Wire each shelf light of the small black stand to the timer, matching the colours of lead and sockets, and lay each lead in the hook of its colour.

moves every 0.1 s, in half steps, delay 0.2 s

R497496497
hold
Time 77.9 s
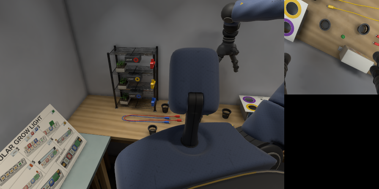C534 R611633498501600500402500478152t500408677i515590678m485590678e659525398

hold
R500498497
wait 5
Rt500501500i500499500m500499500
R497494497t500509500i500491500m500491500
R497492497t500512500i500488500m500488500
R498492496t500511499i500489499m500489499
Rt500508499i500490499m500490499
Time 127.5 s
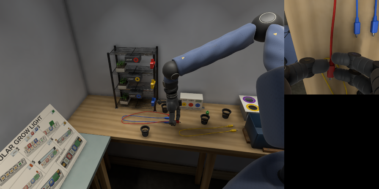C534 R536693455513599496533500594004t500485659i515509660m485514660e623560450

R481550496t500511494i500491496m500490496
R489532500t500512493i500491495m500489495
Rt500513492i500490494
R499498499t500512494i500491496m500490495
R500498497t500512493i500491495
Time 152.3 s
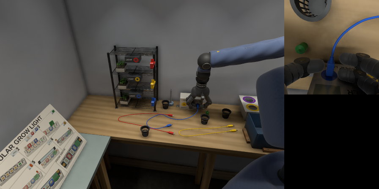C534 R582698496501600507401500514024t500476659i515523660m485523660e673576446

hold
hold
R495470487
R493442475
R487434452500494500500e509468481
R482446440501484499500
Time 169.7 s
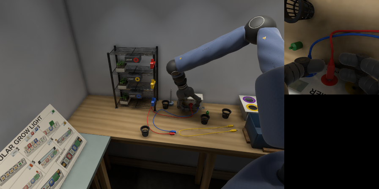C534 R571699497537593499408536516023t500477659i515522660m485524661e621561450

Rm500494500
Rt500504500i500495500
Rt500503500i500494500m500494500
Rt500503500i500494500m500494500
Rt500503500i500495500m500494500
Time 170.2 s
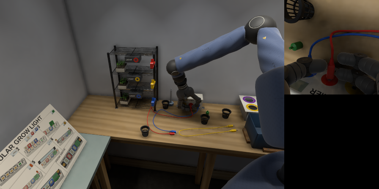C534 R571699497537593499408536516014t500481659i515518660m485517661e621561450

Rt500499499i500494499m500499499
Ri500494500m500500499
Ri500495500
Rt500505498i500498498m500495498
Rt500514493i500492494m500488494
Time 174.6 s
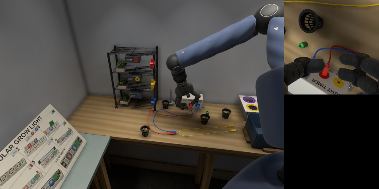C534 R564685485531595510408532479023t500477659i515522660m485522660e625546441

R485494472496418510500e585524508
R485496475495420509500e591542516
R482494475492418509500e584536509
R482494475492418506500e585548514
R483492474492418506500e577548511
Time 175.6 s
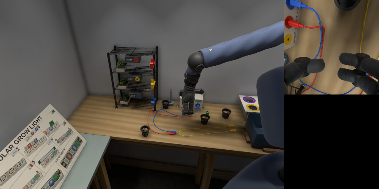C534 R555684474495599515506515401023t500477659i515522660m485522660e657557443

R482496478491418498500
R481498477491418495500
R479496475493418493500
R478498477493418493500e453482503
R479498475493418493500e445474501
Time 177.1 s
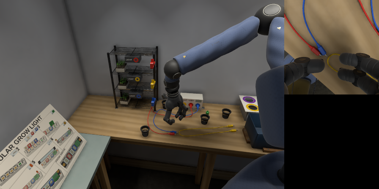C534 R538688454514599501575488565023t500477659i515522660m485522660e624549443

R498542496500490500500
R497514497
hold
hold
hold
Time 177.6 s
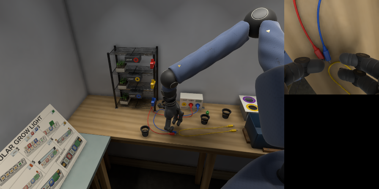C534 R536697452516599505560487579023t500477659i515522660m485522660e615552445

hold
hold
R499500499
hold
R499498499
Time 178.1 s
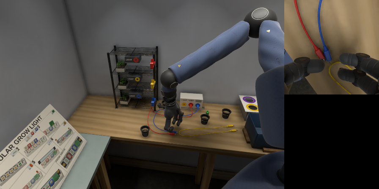C534 R536697452515599505560487579023t500477659i515522660m485522660e615552445

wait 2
R500516494503500500500
R498532493e485518511
R498536493
R500526494
R501516490
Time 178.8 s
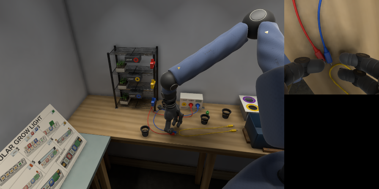C534 R536702451516599506560486579023t500477659i515522660m485522660e612555447

R499506483
R498502476
R498500473
R498496476t500498502
R498488482
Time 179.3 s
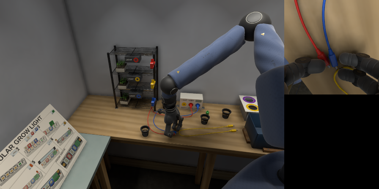C534 R536705448515599506560486579021t500478657i515522660m485522660e612556447

R496478499493504505500
R492472517483510509500
R491472533475516512500
R490478537472518515500t500500499
R493486526482512511500
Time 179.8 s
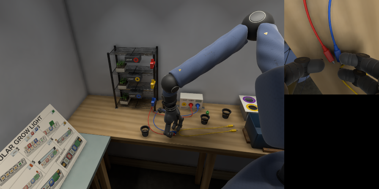C534 R535701447513599501563492577023t500477659i515522660m485522660e617556448

hold
hold
R497498494500500500500
R500500497501498499500
R505508494512492492500e470484491
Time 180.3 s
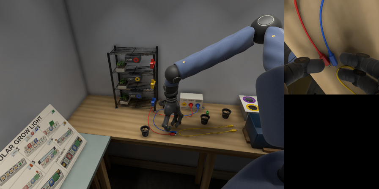C534 R533699452505599487569506572023t500477658i515522660m485522660e626561450

R509516487525484488500e441472484
R509520484526484486500e437476486
R507518487521486489500
R505518491512492492500
R503514497
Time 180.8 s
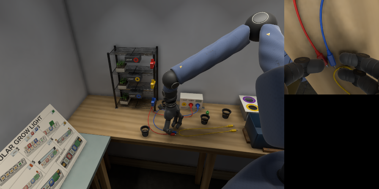C534 R535702451512599500563492577023t500477658i515522660m485522660e617556448

R501508499
Rt500500501
R500502497t500499502
Rt500499503
Rt500498503
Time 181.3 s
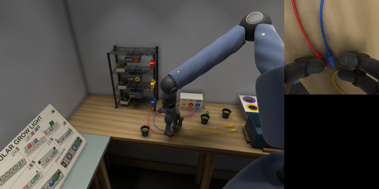C534 R536705450515599506560486579021t500478657i515522660m485522660e612556447

hold
Rt500497503
Rt500497504
R500502494t500496504
R498502487
R498504479
R498504476t500495504
R499504477t500494504
R499502477
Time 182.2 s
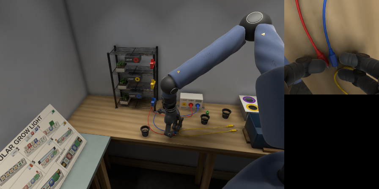C534 R536704449515599506560487579020t500479658i515522660m485522660e612556447

R499502480t500494504
Rt500496503
Rt500502499
R498498496t500503497
hold
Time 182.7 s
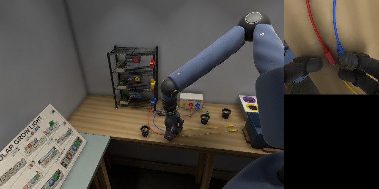C534 R536705444515599506560486579026t500473662i515522660m485522660e611556447

Rt500502498
hold
R496494502499502501500t500499500i500501501m500501500
R493484507496504502500i500502501
R487480518492506503500
R477488531487510505500i500501500
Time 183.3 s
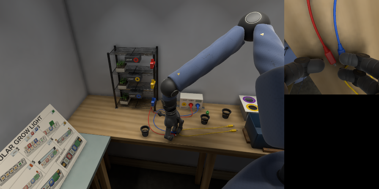C534 R535705444515599505560487579023t500477659i515522660m485522660e611556447

R472500537486512506500
R470506538486512506500e506530517
R479510529489510506500
R488516513
R496518502
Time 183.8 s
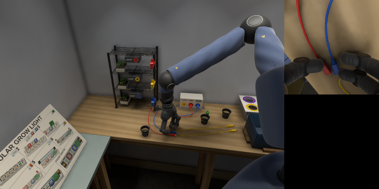C534 R529704453510599492568499573025t500476659i515523660m485523660e615562450

R498516496500500500500
R501512496
R505506494
R511502491
R518502489
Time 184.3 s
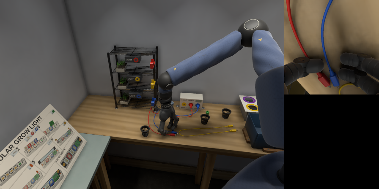C534 R529708454509599491569500572025t500476659i515523659m485523660e614564452

R522502488i500502502
R525502485
R521502486i500503503
R511502491
Ri500504504
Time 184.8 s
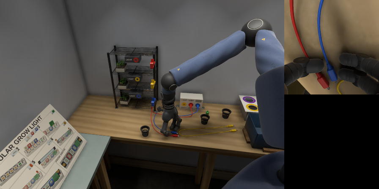C534 R533708452509599491569500573024t500476659i515521658m485523660e619564452

hold
Ri500505504
hold
R502502491i500506504
R504502490500500497500
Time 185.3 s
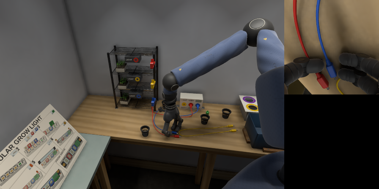C534 R534708451509599491569500573024t500476659i515521659m485523660e620564452

hold
R503504494i500506505
hold
hold
hold
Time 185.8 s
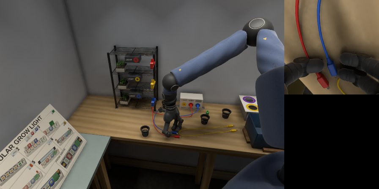C534 R534708451510599492569499573025t500476659i515523659m485523660e619564452

hold
Rt500503500i500502504m500497500
Rt500505500i500496502m500495500
Rt500505500i500496501m500495500
Rt500504500i500495501m500494500
Rt500503500i500496501m500494500
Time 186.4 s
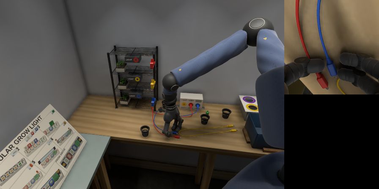C534 R535708451510599492569499573021t500478659i515522660m485521660e619564452

Rt500498500i500496501m500499500
Ri500496501
Ri500496501m500502499
hold
Ri500497501
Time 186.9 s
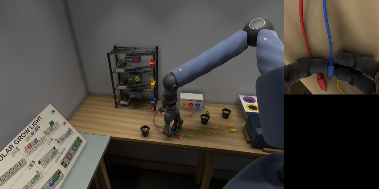C534 R535708450510599491569499572013t500480659i515515659m485516661e620564452

Ri500497501
hold
Ri500497501
hold
Ri500497501
Ri500497501
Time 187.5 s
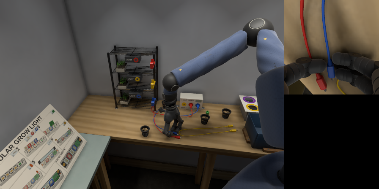C534 R535708450510599491569499572011t500479658i515508658m485517660e620564452

hold
Ri500497501
hold
Ri500497501
Rt500506498i500499500m500497499
Rt500511495i500495497m500492496
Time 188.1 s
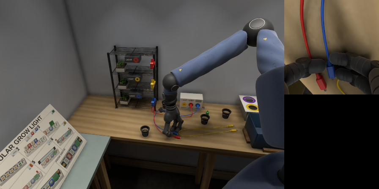C534 R535708450510599491569500572010t500479658i515505659m485517660e620564452

R498500496t500516492i500492495m500488494
R498480496t500515492i500491495m500488494
R498452496
R500432497t500512494i500492496m500490496e515460478
R500428497t500510495i500493497m500491496e513458477
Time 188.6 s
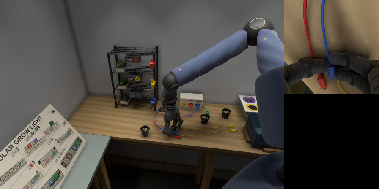C534 R535704450510599491569500573005t500483658i515505658m485516659e621562451

R500452497t500510495i500492497
Rt500510495m500491497
R499498499t500510495
Ri500490495
Rt500511494m500491496
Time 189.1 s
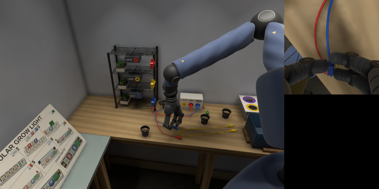C534 R535695450510599491569500573003t500484658i515505660m485514660e623555447

hold
hold
R498498496
hold
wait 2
R540494483
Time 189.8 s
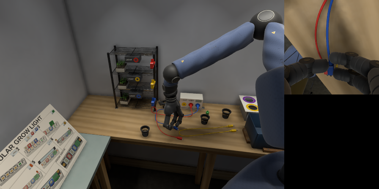C534 R535695450510599491569500573003t500484659i515505661m485513660e622555447

R578492469
R602490461
R600492459500498500500t500513493i500489494m500490495e603514494
R598492462499494499500t500514492i500488493m500489494e608530499
R595496465499490499500t500515491i500487492m500488493
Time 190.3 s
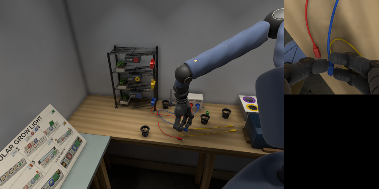C534 R551694444510599492569500573003t500484659i515505661m485513660e636554446

R596498464499484499500t500516490i500486491m500487493
R595498462499480499500t500515491i500487492m500488493
R588504467499482499500
R574512473499484499500t500516490i500486492m500487493e561512481
R545528484500488497500
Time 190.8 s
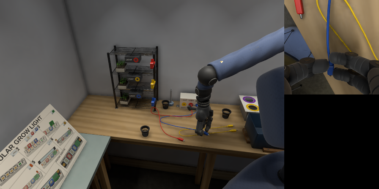C534 R576693435510599492559500581002t500484659i515505661m485513660e663559442

R515540495500492497500t500515491i500487492m500488494
R493544505t500512493i500490494m500491495e493550531
R483542509t500513493e493564537
R478536512e486554533
R476528511e478530524
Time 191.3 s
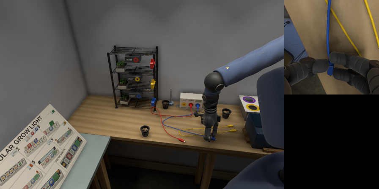C534 R583702433512599492553500585002t500484659i515504661m485513661e669565442

R482514505
Rt500514492i500488492m500490496
Rt500515491i500487491m500488495
Rt500516490i500486490m500487494
hold
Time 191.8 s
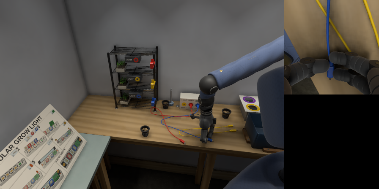C534 R580707435512599492553500585002t500485659i515505662m485513659e665571447

hold
Rt500511493i500493493m500492496
Rt500500498i500507497m500501499
Rt500493501i500516499m500508501
Rt500491501i500516499m500509502
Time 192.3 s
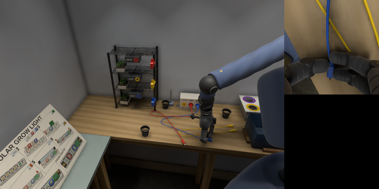C534 R580707435512599492553500585003t500485659i515507661m485513658e665571447

Rt500491501m500509502
Rt500496500m500504501
Ri500504501m500501500
Rt500501500m500499500
Ri500502501
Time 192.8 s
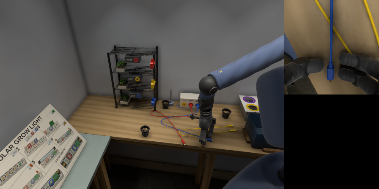C534 R579708436512599493553500585024t500476659i515522659m485522660e665572448

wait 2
R490466499500504500500
R477434501500512500500
R449422499500532500500i500499501
R423430495500554500500i500498500e463468496
R408438494499568499500e448474504
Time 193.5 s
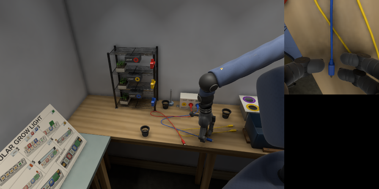C534 R577699436511599492558500582023t500477659i515524660m485522660e664567445

R405448494499570499500e447486508
R401474493500568500500e444506519
R406506492500558500500e440522526
R435540494500538500500e455538532
R466560496501520501500e473546529
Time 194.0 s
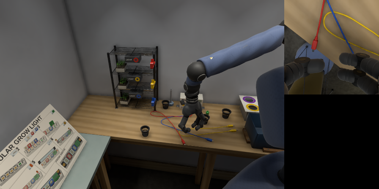C534 R555688435506599487591500541023t500477659i515522660m485522660e652562447

R490546496e494536519
R498518496e505516507
Re509506502
hold
R499500499
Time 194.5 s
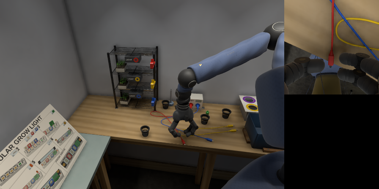C534 R546698435503599487597500523022t500477659i515522660m485522660e643569452

R498518496
R500534492
R500538492
R500532494
R498526496
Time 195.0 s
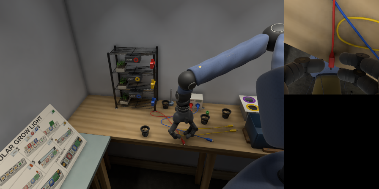C534 R546701434503599487597500523022t500477659i515522660m485522660e642572454

R498522496e499514507
R498512496e502508504
Re504504501
R500502497
hold
